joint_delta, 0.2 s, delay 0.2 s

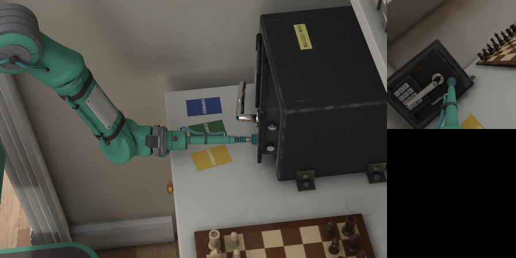R joints 80 12 74 76 43 -87 -130, 90 -696 902, -12 -99 1, -86 10 -50, 0. Torso joints 532. Camera -791 -514 2021, 64 -3 -77, -10 -99 -5

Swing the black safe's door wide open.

R362447541531779433472500
